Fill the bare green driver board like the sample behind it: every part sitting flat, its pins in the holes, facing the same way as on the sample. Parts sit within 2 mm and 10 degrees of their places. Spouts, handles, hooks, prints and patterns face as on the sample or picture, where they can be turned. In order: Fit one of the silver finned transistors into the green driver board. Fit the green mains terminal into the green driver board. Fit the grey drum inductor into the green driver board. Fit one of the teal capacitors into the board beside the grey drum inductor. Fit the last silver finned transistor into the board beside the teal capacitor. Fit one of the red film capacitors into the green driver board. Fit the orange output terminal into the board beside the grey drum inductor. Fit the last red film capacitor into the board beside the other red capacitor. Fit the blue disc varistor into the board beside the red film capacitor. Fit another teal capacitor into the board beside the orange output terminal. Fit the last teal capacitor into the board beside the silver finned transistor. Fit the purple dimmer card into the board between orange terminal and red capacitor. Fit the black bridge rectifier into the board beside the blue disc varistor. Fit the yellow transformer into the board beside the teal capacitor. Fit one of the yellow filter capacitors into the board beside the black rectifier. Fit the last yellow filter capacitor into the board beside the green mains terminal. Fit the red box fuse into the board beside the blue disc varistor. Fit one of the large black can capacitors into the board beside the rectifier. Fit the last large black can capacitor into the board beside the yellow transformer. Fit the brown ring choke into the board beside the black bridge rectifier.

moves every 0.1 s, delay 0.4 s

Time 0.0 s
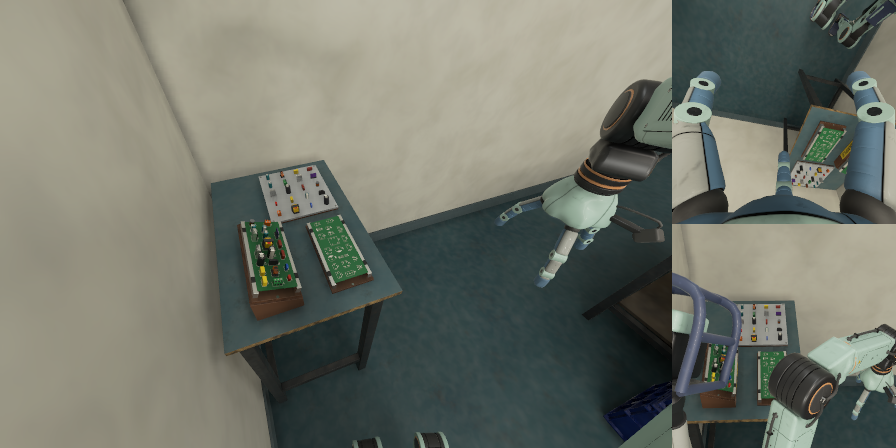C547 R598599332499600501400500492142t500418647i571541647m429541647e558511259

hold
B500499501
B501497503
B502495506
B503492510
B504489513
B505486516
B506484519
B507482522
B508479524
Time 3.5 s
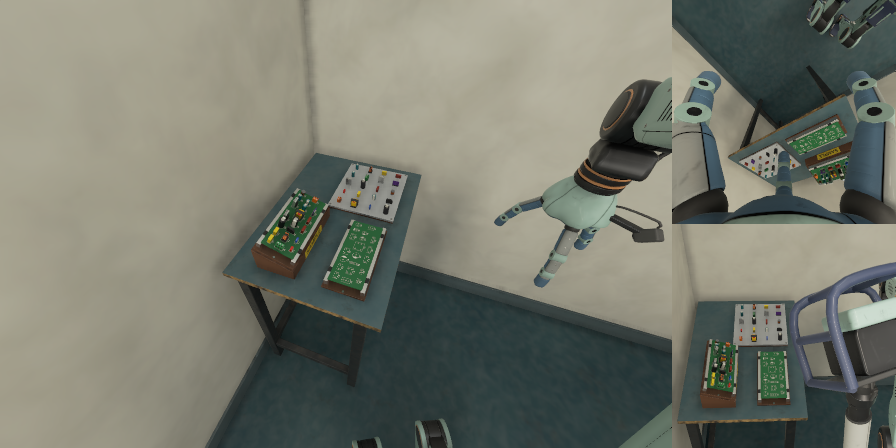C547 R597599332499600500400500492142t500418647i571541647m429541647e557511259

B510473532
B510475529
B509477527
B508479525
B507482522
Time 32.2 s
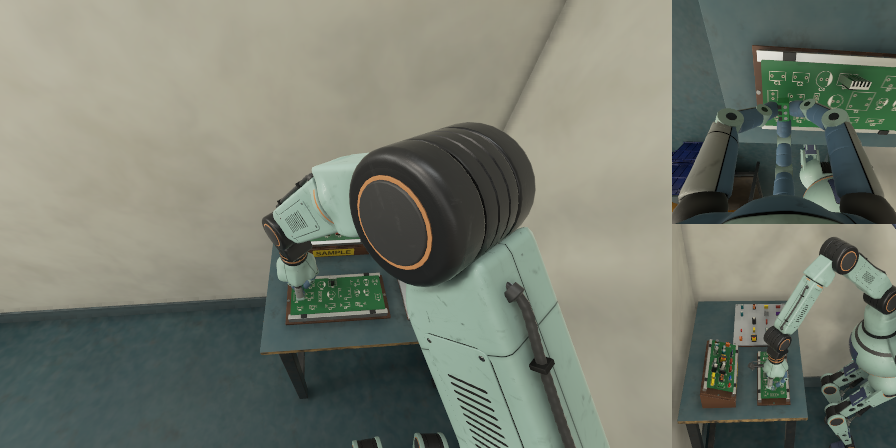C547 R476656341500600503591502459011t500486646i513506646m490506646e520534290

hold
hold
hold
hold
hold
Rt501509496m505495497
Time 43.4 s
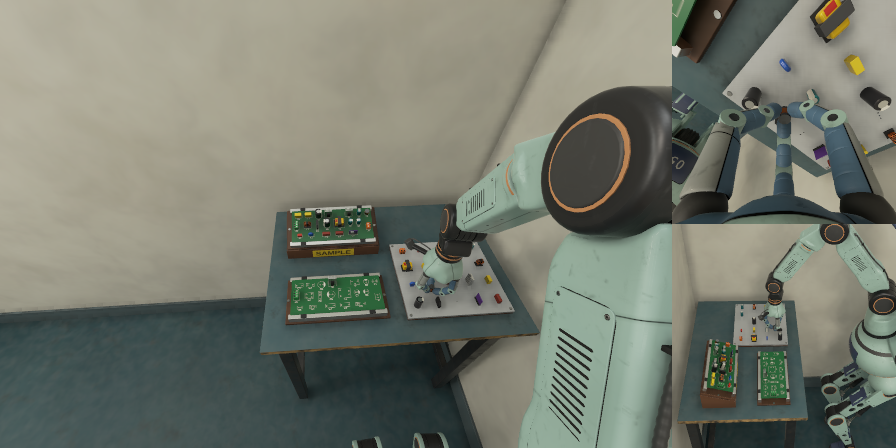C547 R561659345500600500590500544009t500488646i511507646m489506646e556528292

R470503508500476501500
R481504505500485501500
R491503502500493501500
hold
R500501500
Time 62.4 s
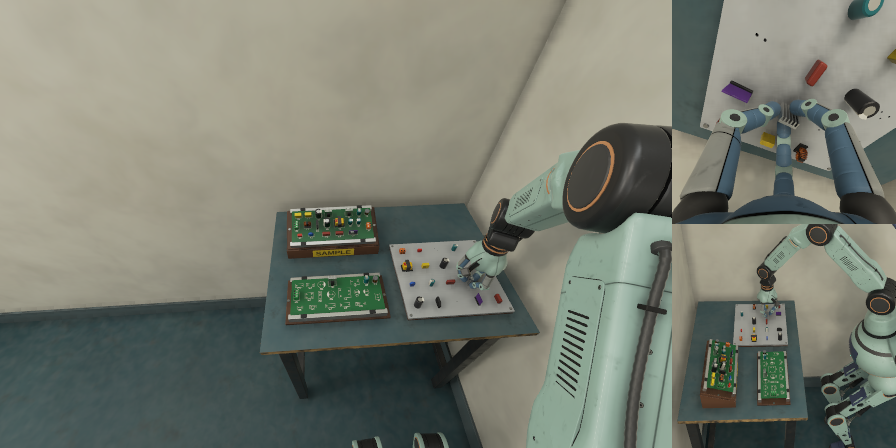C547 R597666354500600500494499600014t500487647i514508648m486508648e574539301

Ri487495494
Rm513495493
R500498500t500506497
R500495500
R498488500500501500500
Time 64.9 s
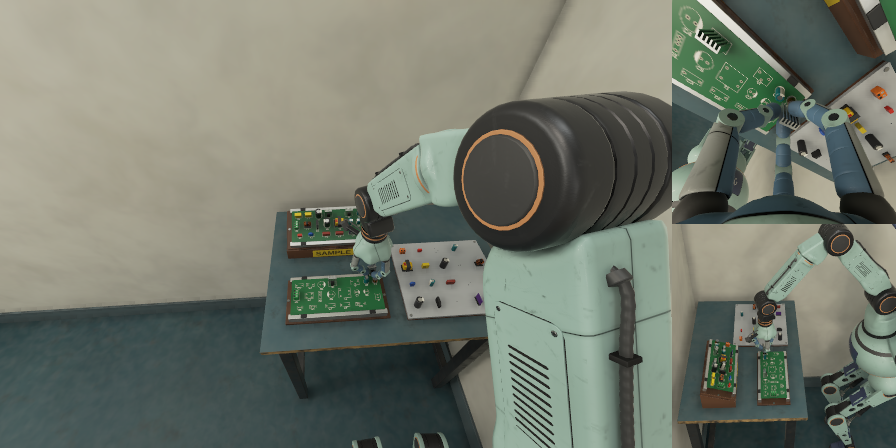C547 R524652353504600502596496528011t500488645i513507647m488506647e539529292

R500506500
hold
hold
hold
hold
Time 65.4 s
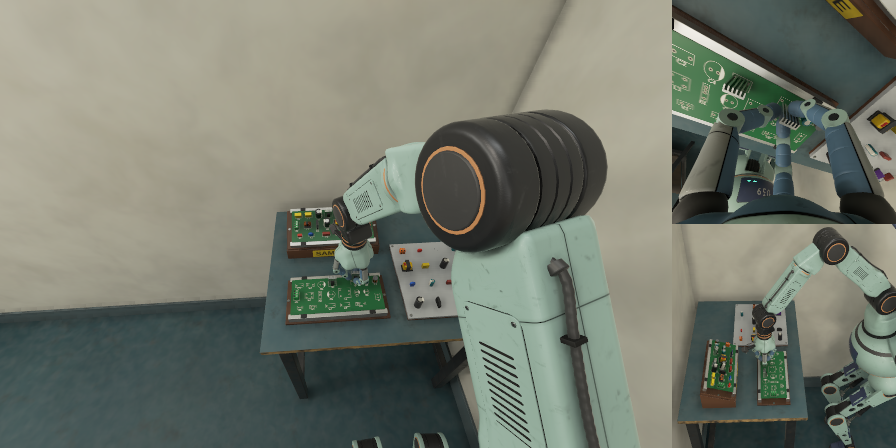C547 R513658353504600500600496507011t500488645i513507647m488506647e534534296

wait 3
R499501500501499501500
R499502500501497502500
R500503500
R501503499500498501500
R501504499
R501503499
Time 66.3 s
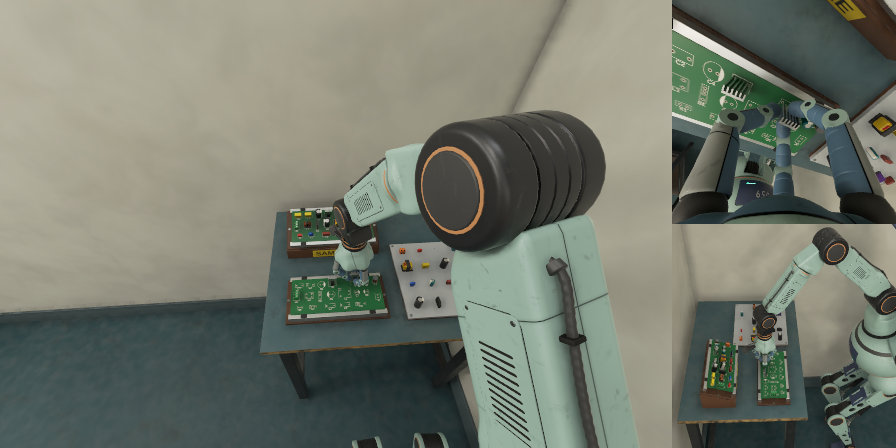C547 R513660353503600501600497509011t500488646i513507647m488506647e534534296

R500503499
R500503500
R500503500
hold
hold
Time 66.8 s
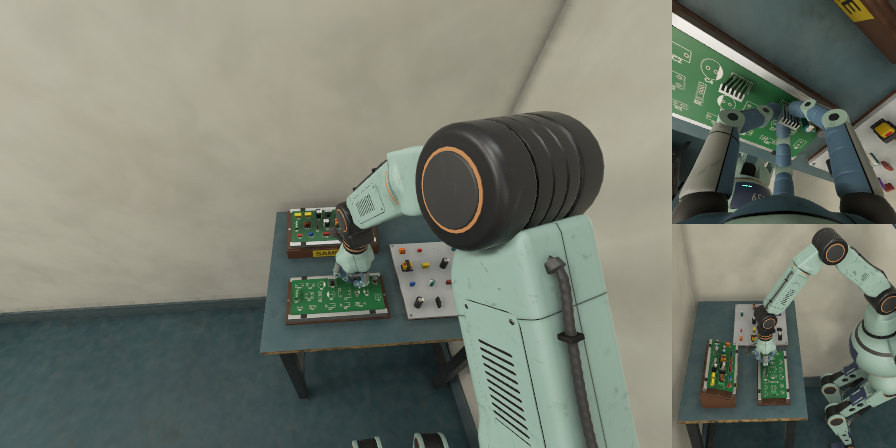C547 R513661353501600502599499511011t500488646i513507647m488506647e534535297

hold
Rt500502499i493498497m507498497
Rt500499500i499500500m501500500
Rt500498500i502501500m498501500
Rt500496500i503502500m497502500
Rt500494500i505503499m495504499
hold
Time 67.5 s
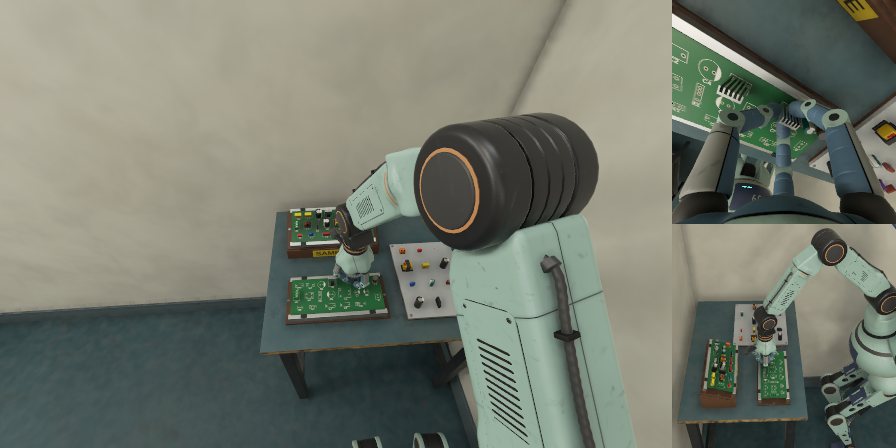C547 R513662352501600501599499511012t500487646i513507647m488506647e534535297

Rt500496501i502502500
hold
R500499500
R500497500
R500491500
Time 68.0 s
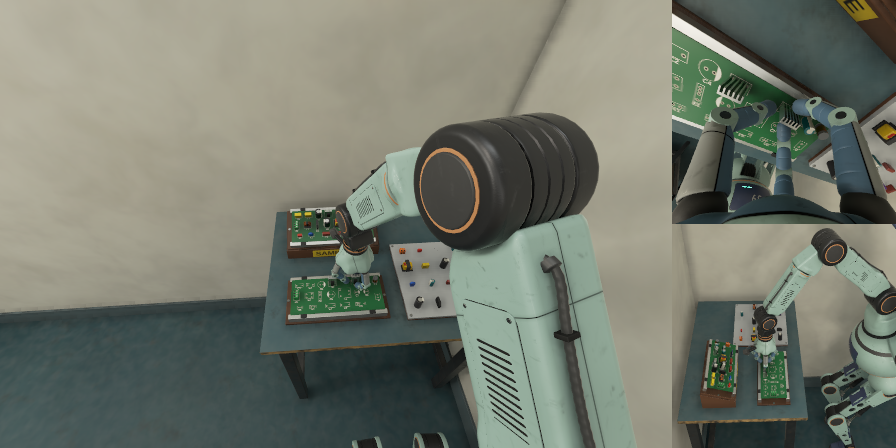C547 R513662352501600501599499511024t500481646i518510646m483510646e534535297

R502483500
R508480500500497500500
R517483501500493500500
R530489501500488500500
R542495501499483500500
R552499501499479500500
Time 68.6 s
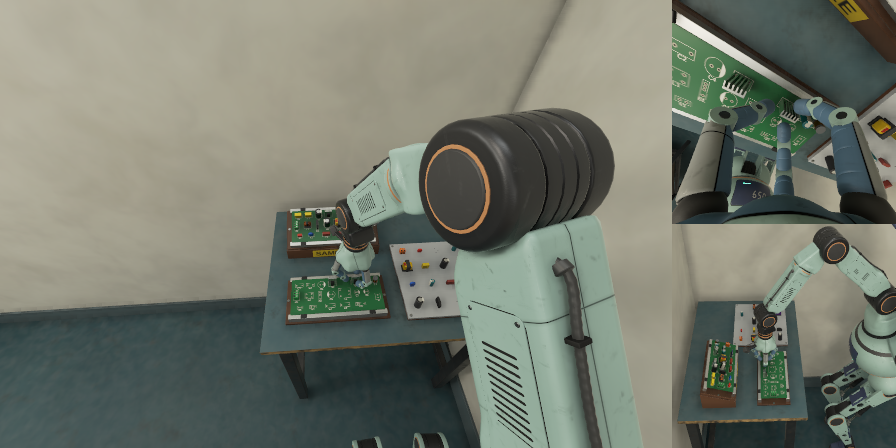C547 R513658352501600502599499511026t500479647i518511647m482511646e535533295

R557500502500477500500
R560500502500476500500
R560500502499475500500
R561501501499475500500
R561501501500475499500
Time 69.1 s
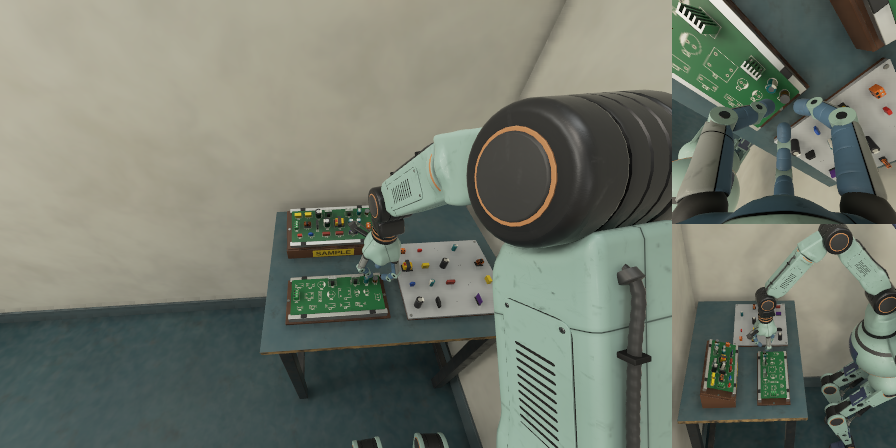C547 R532653353500600501593499537026t500479647i518511647m482511646e544528292

R557504501500476499500
R551511501499479499500
R540517501499484499500i500499500
R527520501500488499500
R515517501500493499500
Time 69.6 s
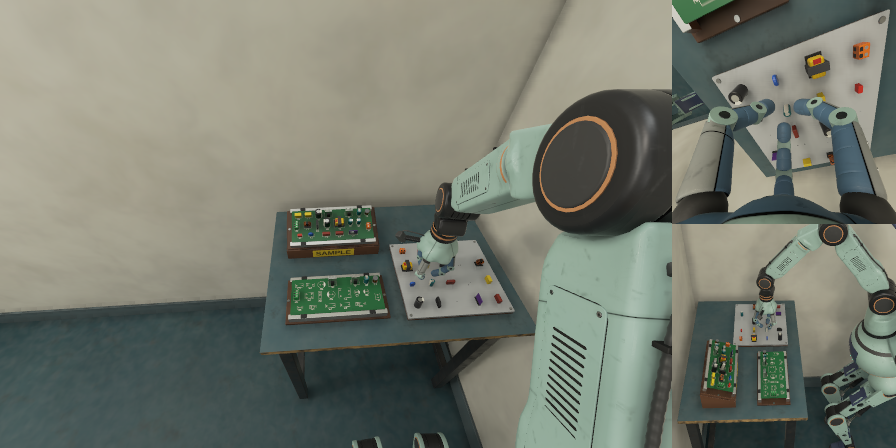C547 R565653354499600501567500574026t500479647i518511647m482511646e558528293

R506510501
R501505500
R500502500501500500500
R500500500
R500499500500500500500
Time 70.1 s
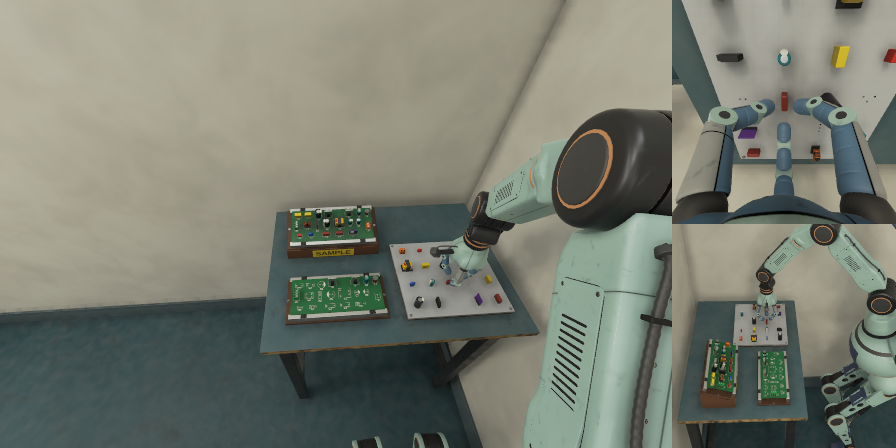C547 R584661354499600500545500590026t500479647i518510647m482511646e567535298

hold
hold
R500502500
R500504500
R500507500
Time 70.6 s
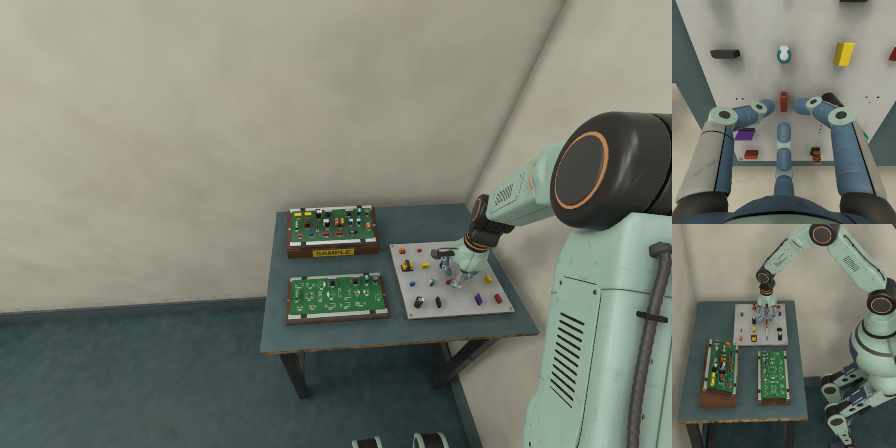C547 R585662355499600501543500590026t500479647i518510647m482511646e567535299

R500508500
R500507500
R500506500
hold
hold
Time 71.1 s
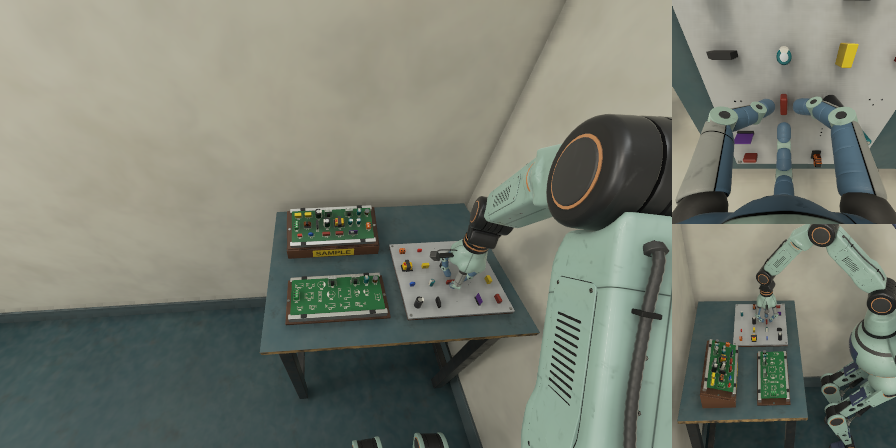C547 R585665354499600500544500590026t500479647i518510647m482511646e567536300

hold
Rt500505500i496498500m504498500
hold
Rt500505500i495498500
Rt500505500i495498500m504498500
Rt500505500i495498500m504498500
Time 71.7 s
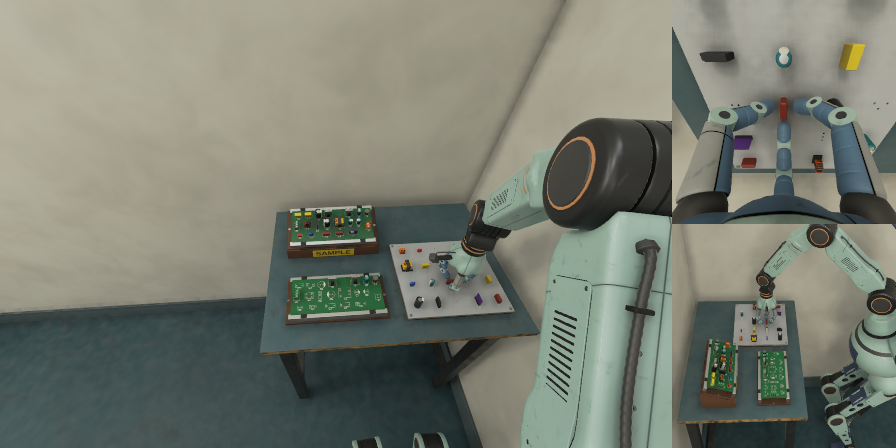C547 R585667355499600500544500590026t500479647i518510647m482511646e568537301

Rt500505500i495497500m504498500
Ri495497500m504497500
Rt500500499i500499499m504497500
Rt500504498i496497497m502498498
Rt500508496i492494495m506497496
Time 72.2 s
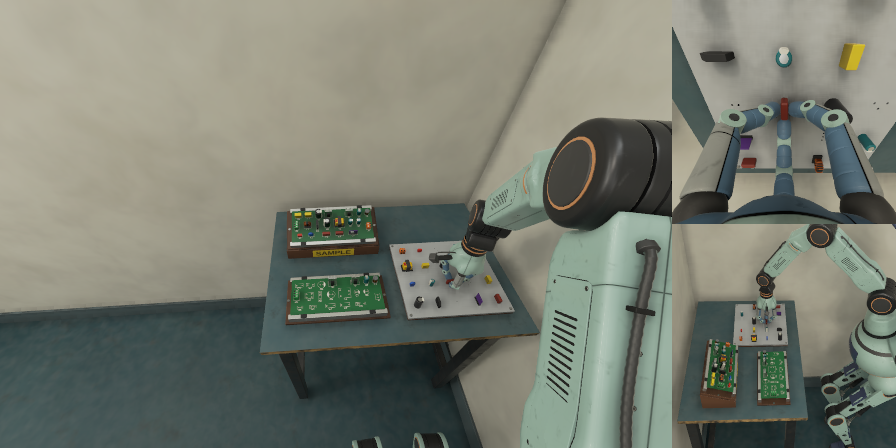C547 R585667355499600500544500590011t500487647i512507647m488508646e568537301

Rt500510496i489493494m508496495
Rt500507497i491494496m506497497
Ri492494495
hold
hold
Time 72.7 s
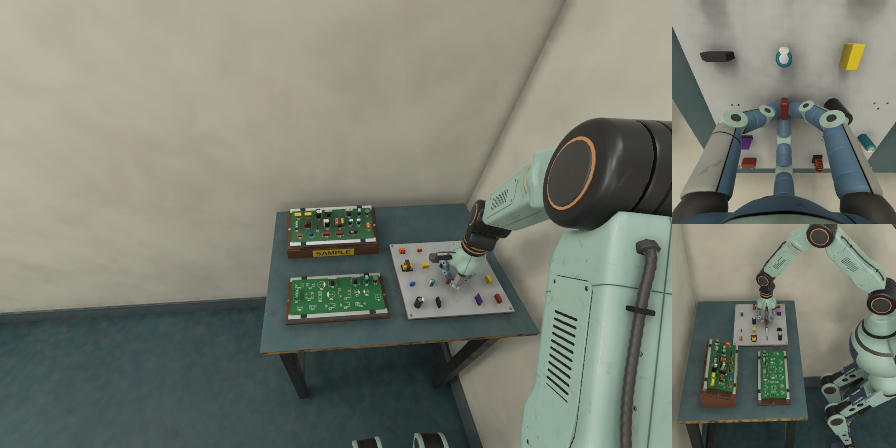C547 R585667354499600500544500590008t500489647i510507647m490506646e568537301

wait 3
R500499500
R500497500
R499492499
R497485499
R491482498
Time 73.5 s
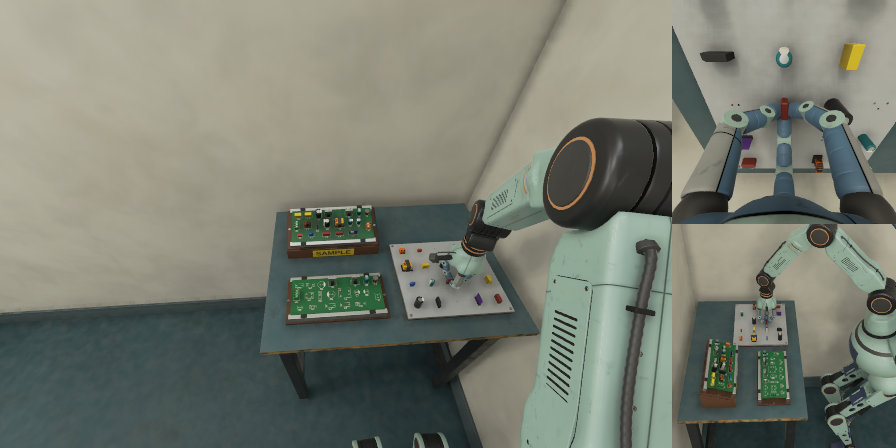C547 R585667354499600500544500590007t500489647i510507647m490506646e568537301

R483483496
R472489493499500501500
R460495490t500507496i492493495
R452498489500500501500i491492495m506496496
R448500488t500508496m507496496
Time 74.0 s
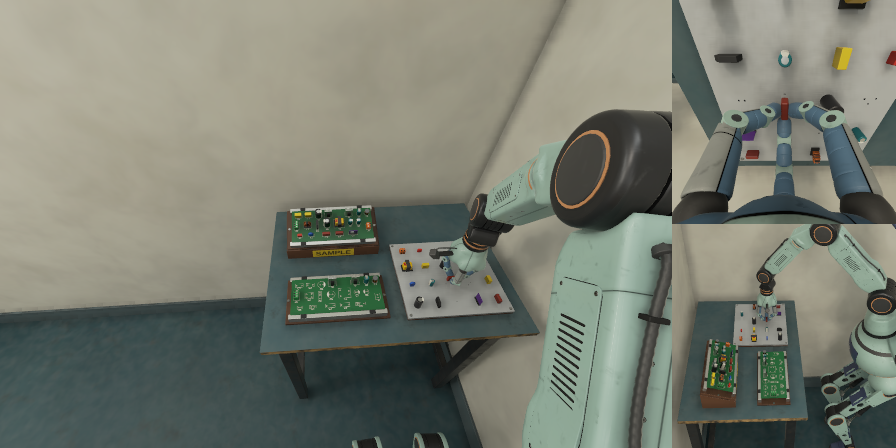C547 R583661354500600501544500590007t500489647i510507647m490506646e566534298

R446500487500500501500
R445500486i490492494
R445500487500500502500t500509496i489491493m508495496
R446500487
R446500487
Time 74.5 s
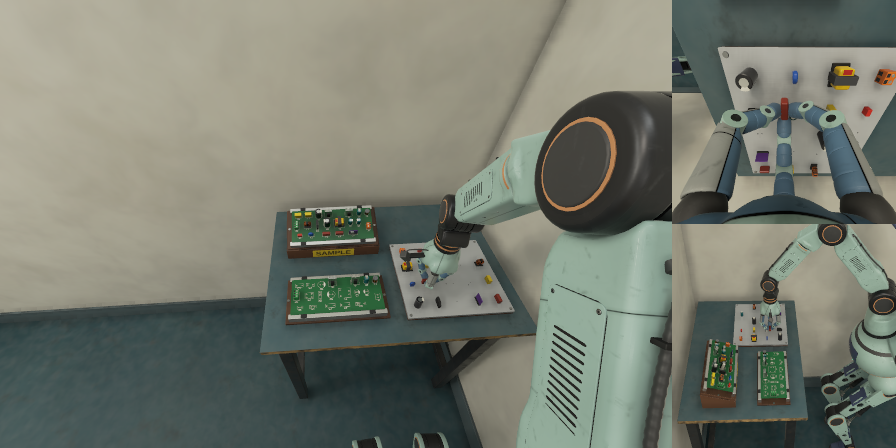C547 R561658349499600500544500590007t500489646i510507647m490506645e556528293

R446500487500500502500
R450501488
R456502490
R467503492
R478505494
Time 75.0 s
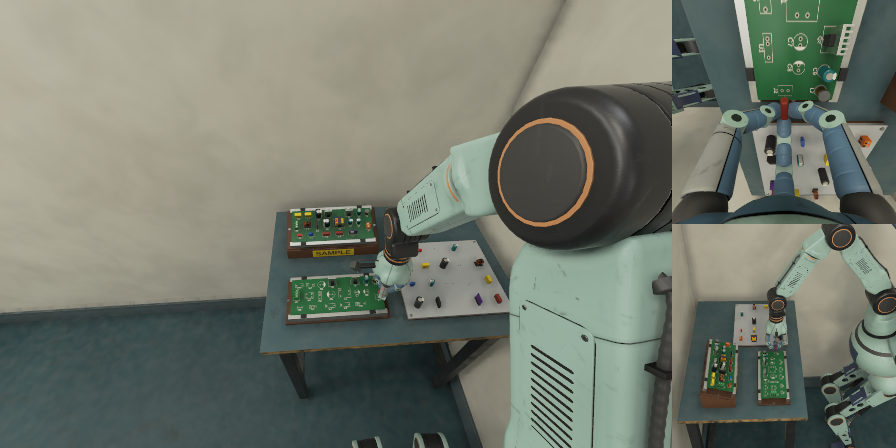C547 R534658342497600500544501590007t500489647i510506647m490506646e544526289

R488506497
hold
R499502501500500501500
hold
hold
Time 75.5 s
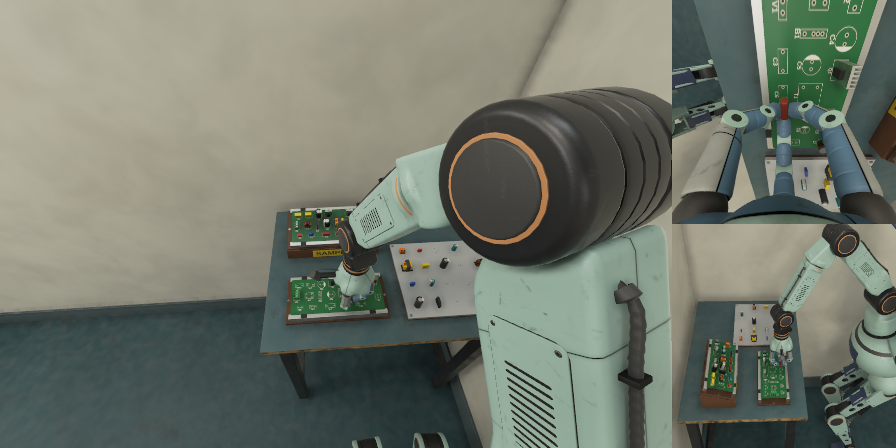C547 R510659336496600500544501590007t500489647i510506647m490506646e535527289

hold
hold
hold
hold
hold
R500501499
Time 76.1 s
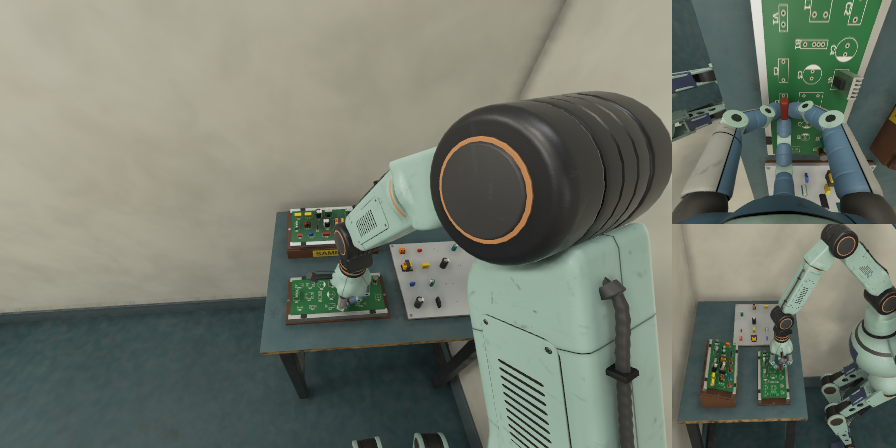C547 R508660336495600500544502590007t500489647i510506647m490506646e535528289

R500502499501500500500
R501503499
R501503499501500500500
R501503500
R501503500
R501503500
R500503500
R500503500t501510495i489490493m507496496
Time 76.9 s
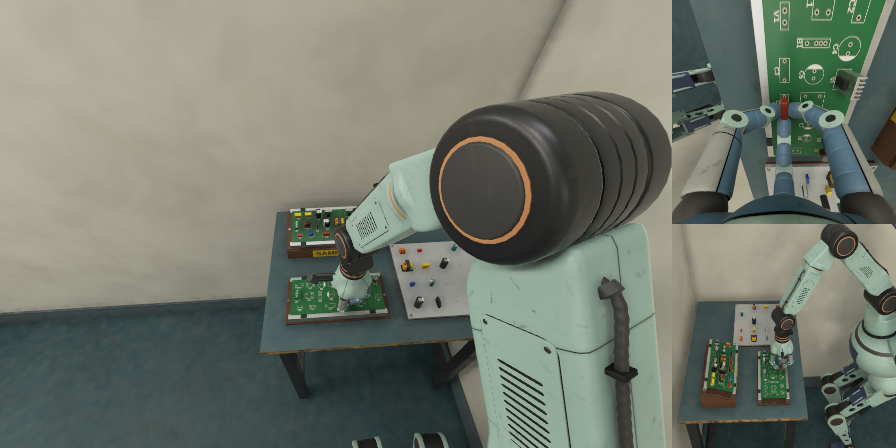C547 R508661336495600501544501590007t500489647i510506647m490506646e534528289

hold
hold
hold
hold
hold
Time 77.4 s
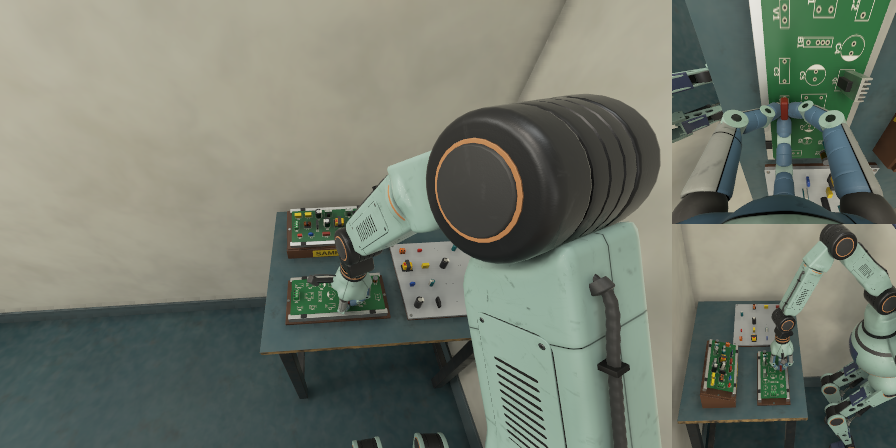C547 R509663336495600502544501590007t500489647i510506647m491506646e534529290

Rt500505498i494495497m503498498
Rt500501500i499500500m501500500
Rt500498500i502501500m498501500
Rt500496500i504502500m496502500
Rt500492499i506503499m493504500
Rt500492499i506503499
Rt500493500i503502500m497502501
Rt500498500i501500500
R500499500t500501500
R500498500m499500501
R500492501
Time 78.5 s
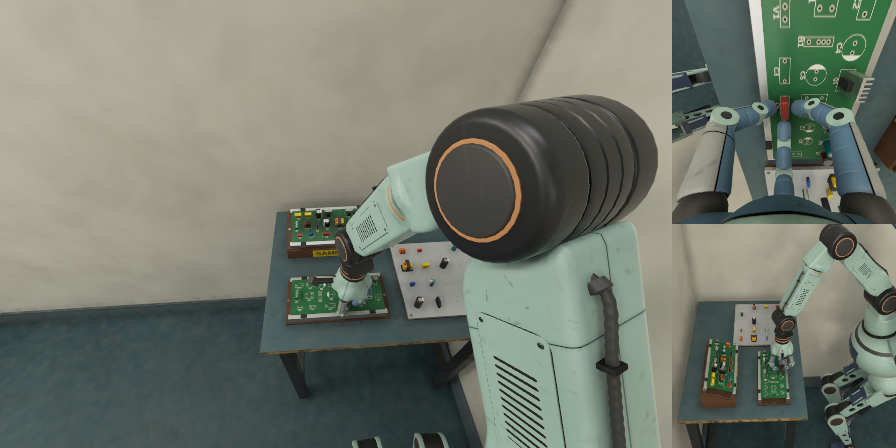C547 R509663336495600502544501590022t500480646i517510646m484509646e534529290

R502485502
R506482506
R512483512
R519488520
R526494529499500499500
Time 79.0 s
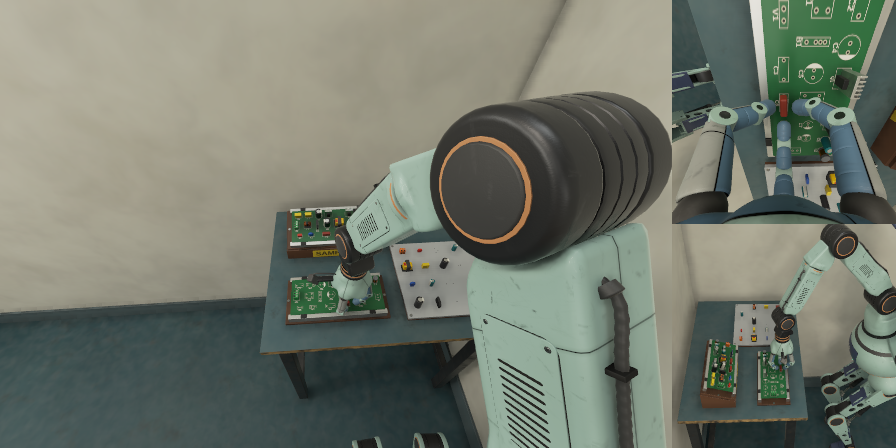C547 R509661336495600502544501590023t500480646i517510647m483510647e535528289

R533499534
R537500538500500499500
R538500540500500498500
R538500540
R538500540
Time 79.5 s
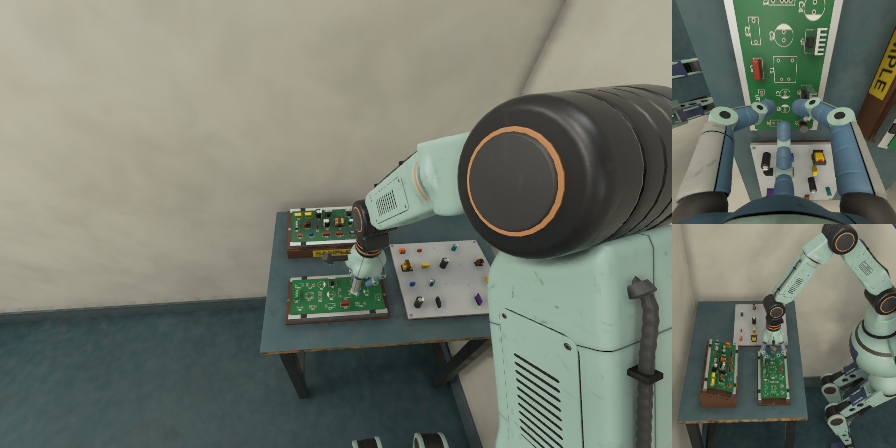C547 R519654347496600501544501590023t500481646i517510647m483510647e539527289

R538501540500500499500
R535505536500500498500
R530510531
R522514524
R515517516
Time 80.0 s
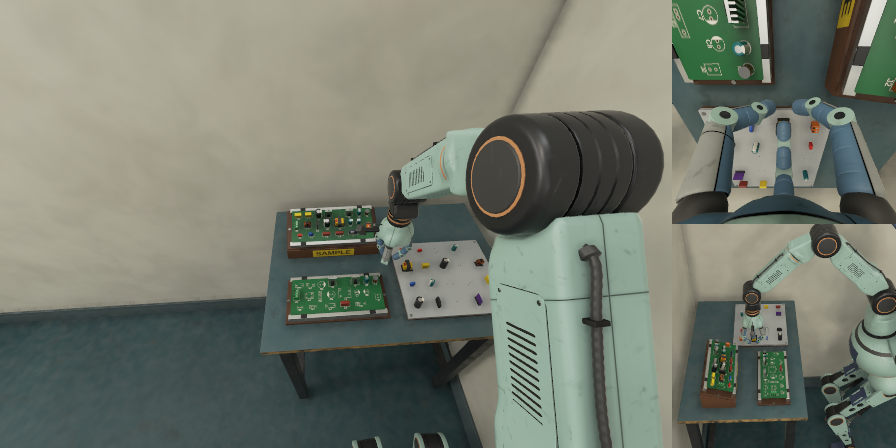C547 R540654368497600500544501590023t500481646i517510647m483510647e547535300

R508514508
R503508503
R500504501
hold
hold
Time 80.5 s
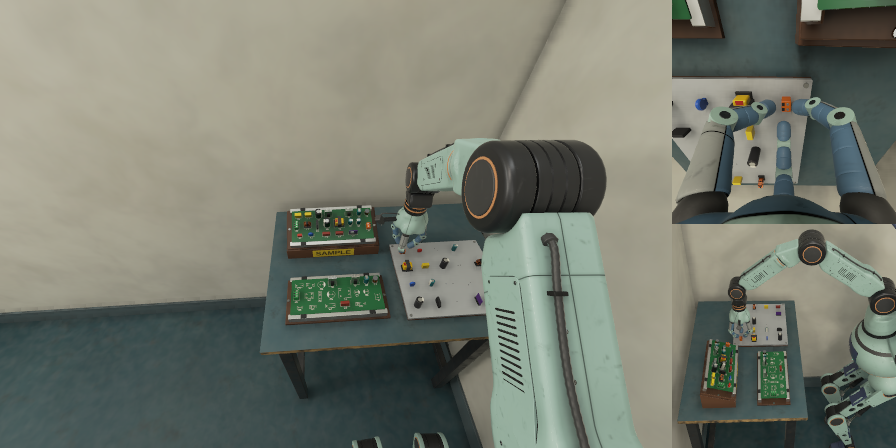C547 R553661382499600500543501590023t500481646i517510647m483510647e553547310

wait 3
R500502500
R500505499
R500508499
R500508500
R500507500
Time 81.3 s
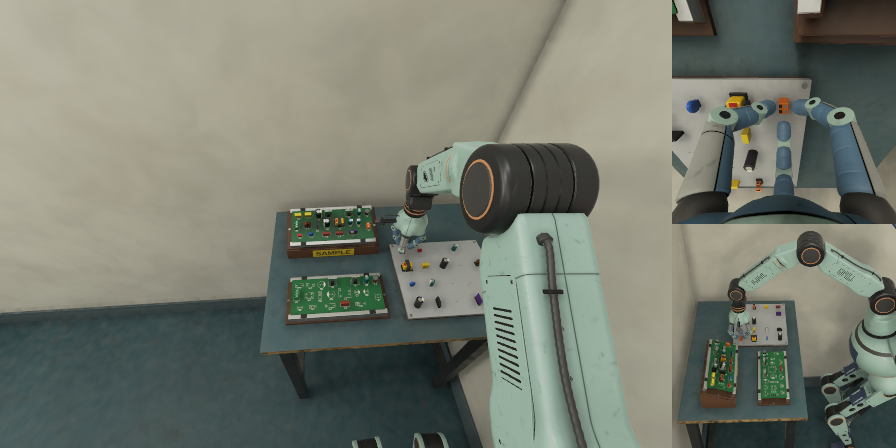C547 R553662382499600500544500590023t500481646i517510647m483510647e553549311

R500505500
R500503500
hold
hold
Rt500504500i496498500m505497499
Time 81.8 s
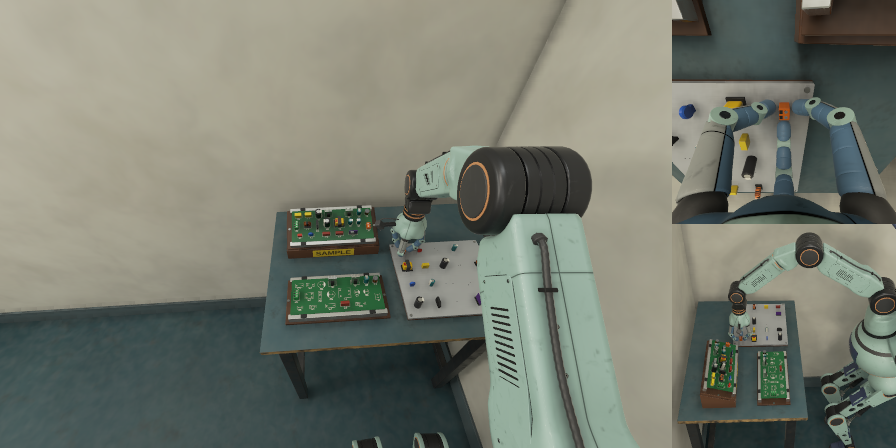C547 R553666382499600500544500590023t500481646i517510647m483510647e553551313

hold
Rt500504501i496498500m505497500
Rt500504500i496497500m504498500
Rt500505500i499500500m500501500
Rt500502499i496498498m504498498
Rt500505497i492495495m508495495
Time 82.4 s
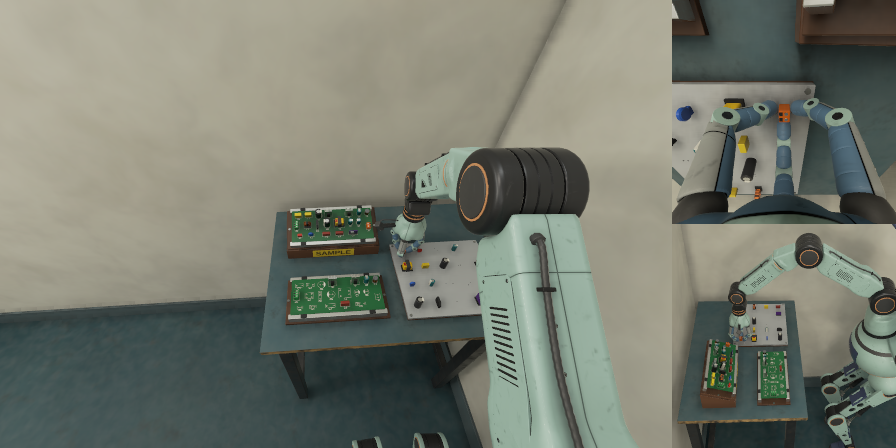C547 R553666382499600500544500590017t500483646i515508647m486508646e553551313

Rt500507495i488492493m512492493
Rt500506496i491494495m509495495
Rt500506497
R500500500
Rt500507497
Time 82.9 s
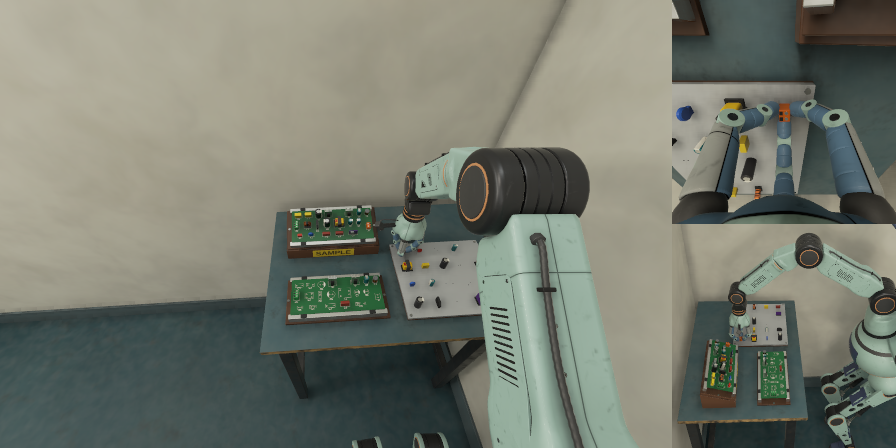C547 R553666382499600500544500590014t500486647i513508647m488508647e553551313

Ri492494495
R500498500
R500495500500499500500i491493495
R499488499500498500500
R498482496500496500500
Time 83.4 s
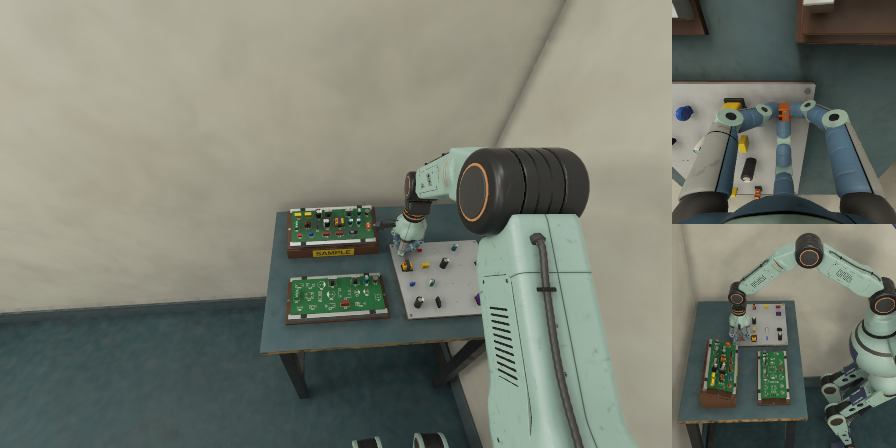C547 R553666382499600500544500590011t500486646i512507646m489506646e553551313

R494482490500489500500
R490486483500481500500t500505498i494495497m505498498
R484491474500471501500
R479496466499462501500
R477499461499456501500t500506497i493494496m507497497
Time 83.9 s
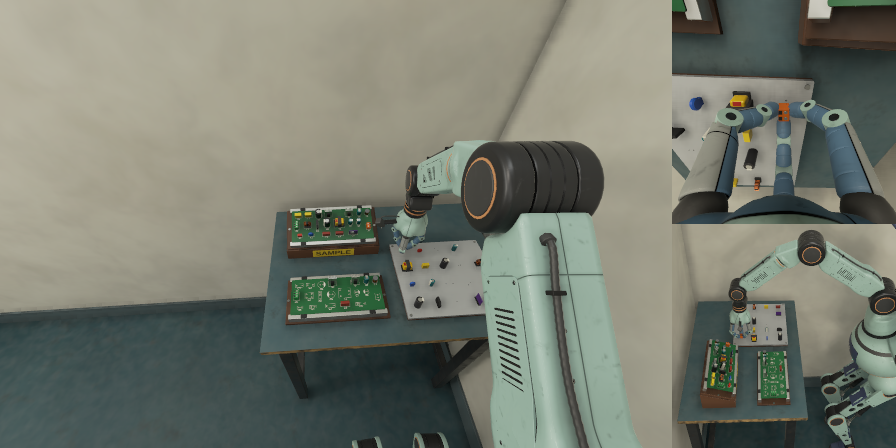C547 R553661381499600500539500592011t500486646i512507646m489506646e553548311

R475500459499453501500t500507497i492493495m508496496
R475500459498453501500t500508496i491492494m509495495
R476500460498455500500
R479501464498459500500m508496496
R482502470498466500500
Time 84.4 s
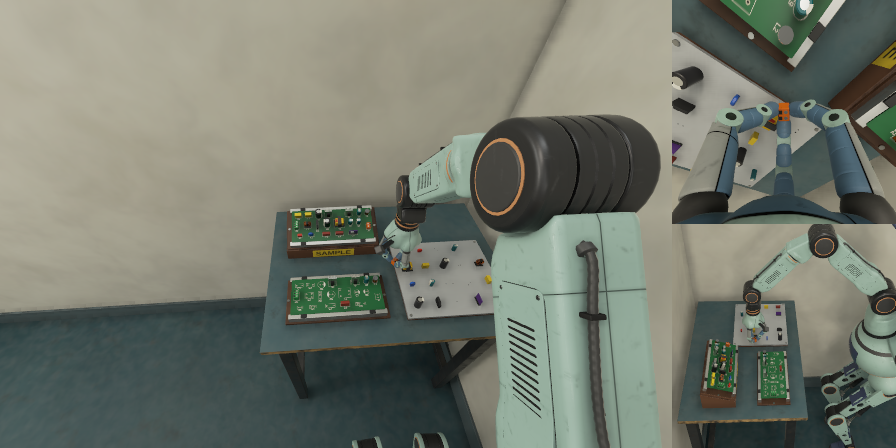C547 R542657364498600499473500596011t500486646i512507646m489506646e549537302

R487504480499476501500
R492506487499485501500t500507497i492494496m506496497
R496505494499493500500t500506498i494495497m504497498
R499503498
hold
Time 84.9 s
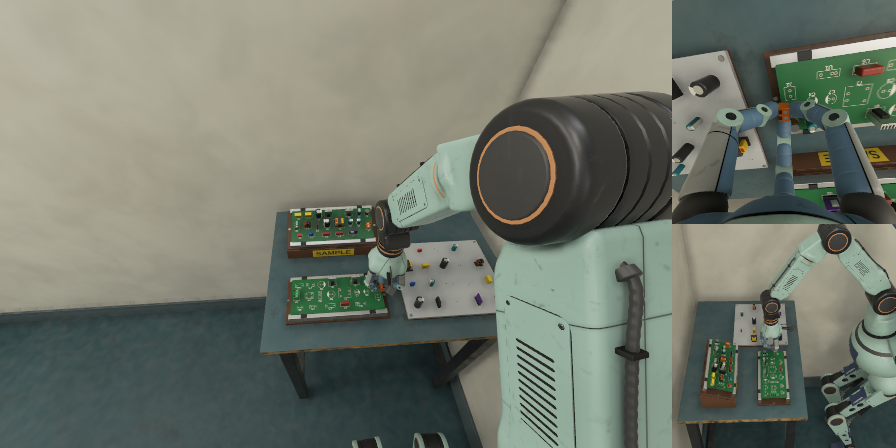C547 R531658345500600496415502552011t500486646i512507646m490506646e544529293

Rt500506497
hold
hold
hold
hold
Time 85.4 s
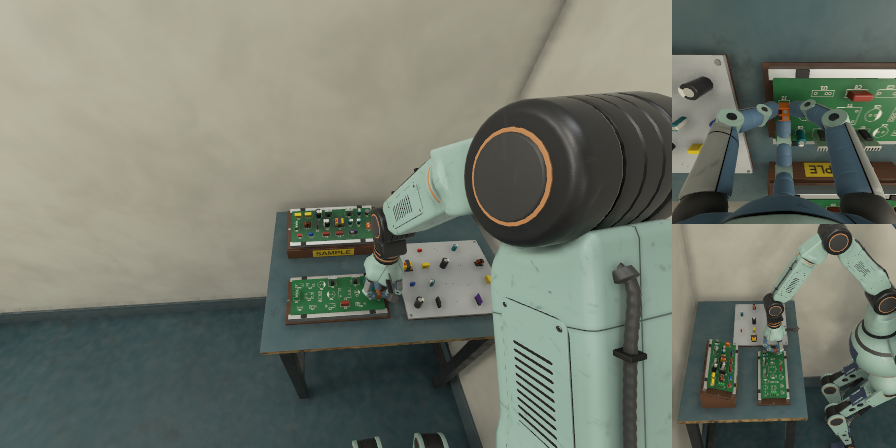C547 R529660342500600495410502544011t500485647i513507646m489506646e542529293

hold
R500502501499501500500
R500503502
R500503502499502500500
R499503502
R500503502
R500503502
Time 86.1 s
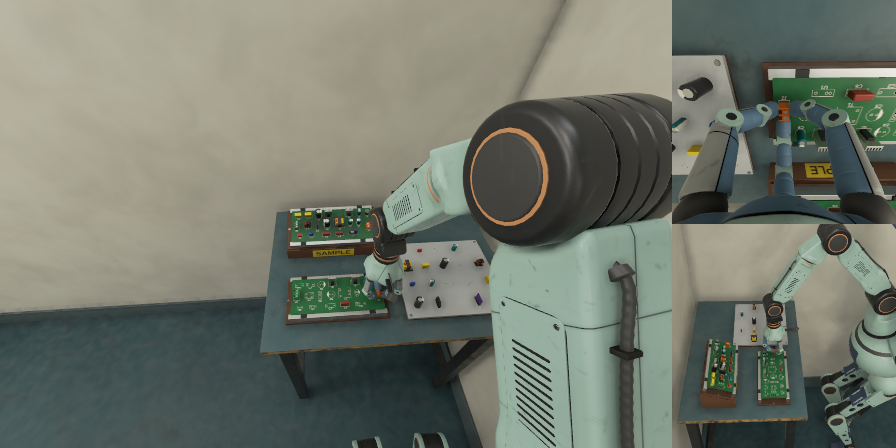C547 R529661342500600494411502545011t500486646i513507646m489506646e542529293

R500503501
R500503500
R500503500
R500502500
Ri493494496
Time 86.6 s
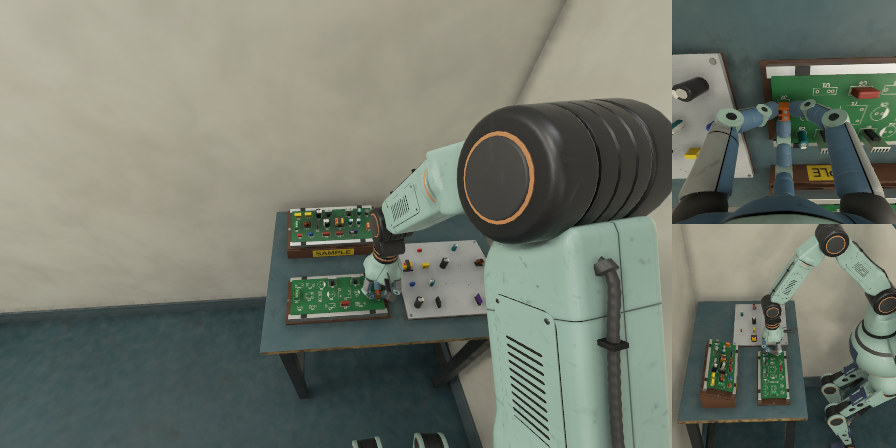C547 R529662343500600494411503546011t500486646i513507646m490506646e542531295

Rt500507497i492493495
Rt500508496i491492494m506496497
Ri490492494
Rt500507497i493494496m505497498
Rt500502499i498498499m502499499
Rt500499500i501501500m499501500
Rt500497500i503502500m497502500
Rt500497500m497502500
hold
Rm498501500
Rm497502500
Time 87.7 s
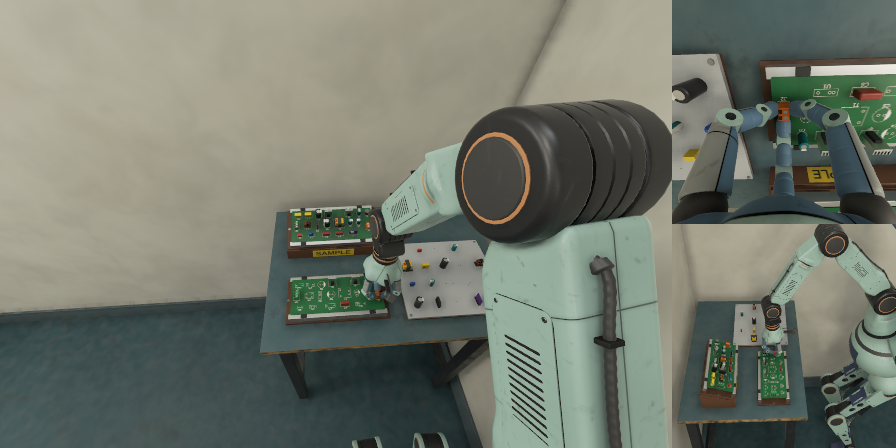C547 R529663343500600494411502546012t500485646i513507646m490506646e542531295

Ri501501500
R500498500t500499500m498502501
R500495500
R502489500m499501501
R506485500
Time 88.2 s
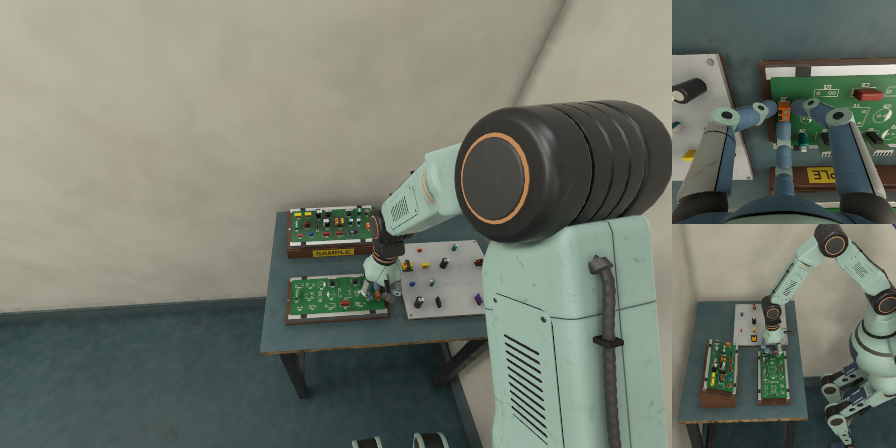C547 R529663343500600494411502546018t500482646i516509646m487507646e542532295

R515487499
R525492500
R538496500501500500500
R549498500
R555500499501499499500
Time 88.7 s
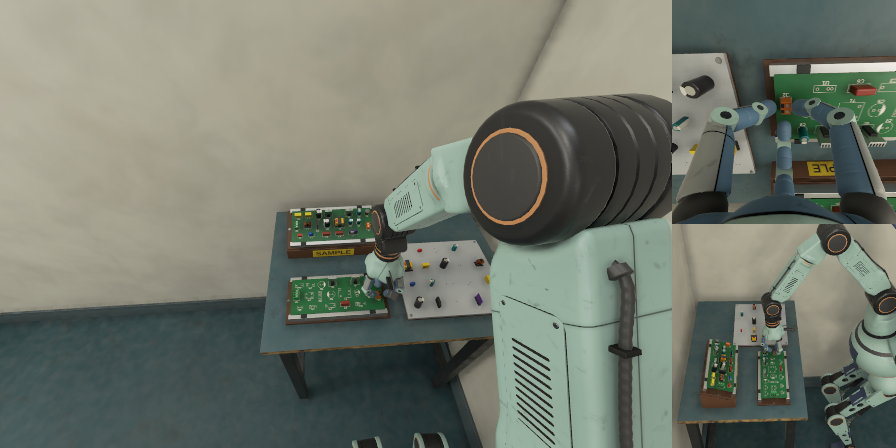C547 R530660343500600494411502546022t500481646i516509646m484509647e543529293

R557501499501499499500
R557500499501499500500
R558500500
R558500500501500499500
R558500500502500499500
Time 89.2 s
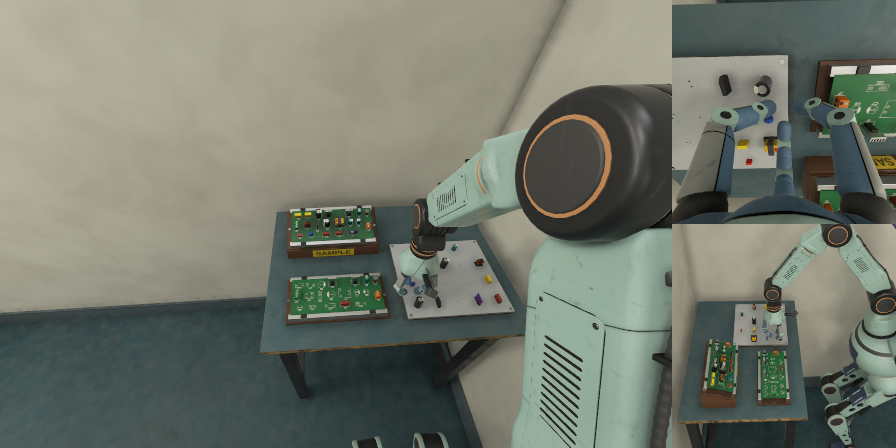C547 R549656343499600495411501546022t500481646i516509646m484510647e552527291

R557500500
R556501499501499499500
R550504499501499499500
R543507500
R530510500
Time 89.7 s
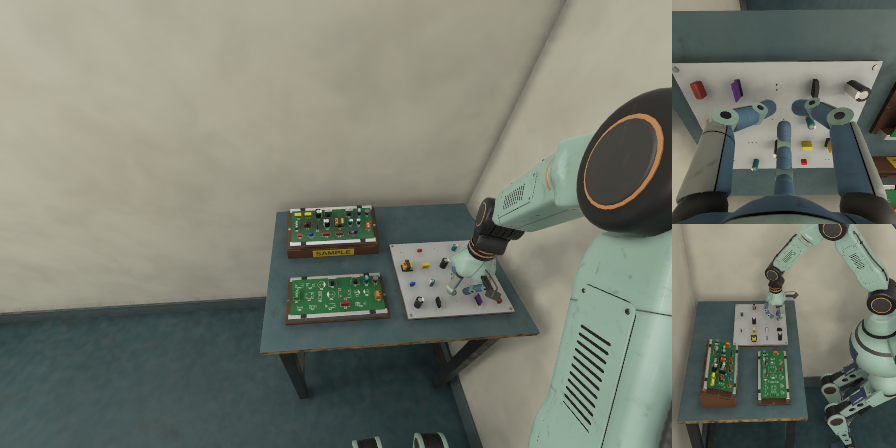C547 R585656343499600498411500545022t500481646i516509646m484510647e566528291

R518513500501500500500
R509510500
R503505501
R500502500
hold
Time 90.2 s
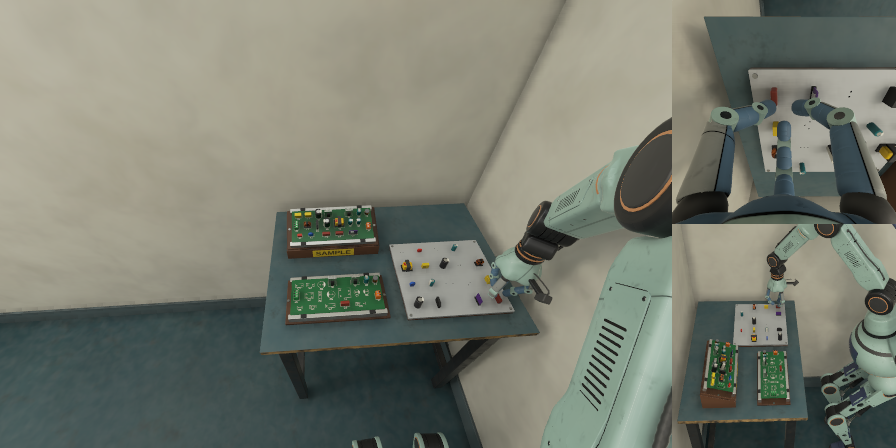C547 R610659343499600499410499544022t500481646i516509646m484510647e578533293

R500500500
hold
hold
R500502500
R500505500500499500500
